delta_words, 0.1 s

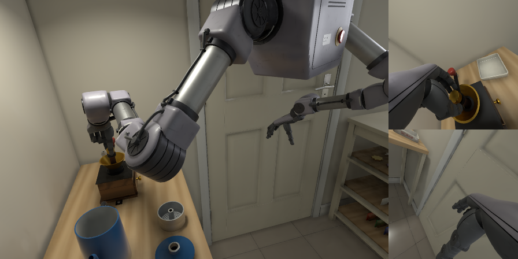R 377 509 969, 0 100 0, -69 0 72, 96, tips 15 -12 123, 26 105 124, 5 106 125, -16 106 122, -40 102 103. L -333 374 720, -1 100 -2, 46 -1 -89, 33, tips 15 -22 124, 23 -71 125, 5 -71 125, -11 -40 66, -27 -38 59. Base. Camera 1360, -3 41 91, 100 7 0

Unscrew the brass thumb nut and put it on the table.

R right 0 tipaway 0 L left 1 up 1 tipaway 1 cw 26 close 1t500500500i500500501m500500500r500500500l500500500 B500500500
